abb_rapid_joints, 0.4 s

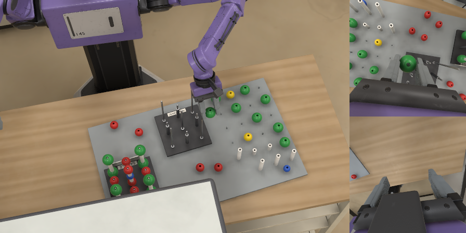R joints 156 -3 -23 77 42 -98 8, 528 -363 1089, 0 0 -100, 0 -100 0, 94. L joints 147 69 44 111 66 90 19, 531 361 993, 41 8 -91, 17 -99 -1, 36. Torso joints 649. Base. Camera 1349 202 2542, -47 2 -88, 13 99 -4
T_ROB_R: MoveAbsJ [155.5,-3.0,-23.3,76.7,42.0,-98.1,7.9], vmax, fine, tool0;
T_ROB_R: g_MoveTo 94.0;
T_ROB_L: MoveAbsJ [147.4,69.3,44.2,110.7,65.6,89.6,19.2], vmax, fine, tool0;
T_ROB_L: g_MoveTo 36.5;
Set_torso [649.2];
Set_base [0.0,0.0,0.0];

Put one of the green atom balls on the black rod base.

T_ROB_R: MoveAbsJ [155.6,-3.0,-23.3,76.8,42.0,-98.1,7.9], vmax, fine, tool0;
T_ROB_L: MoveAbsJ [144.5,64.2,46.5,110.3,68.0,87.2,24.2], vmax, fine, tool0;
T_ROB_L: g_MoveTo 28.0;
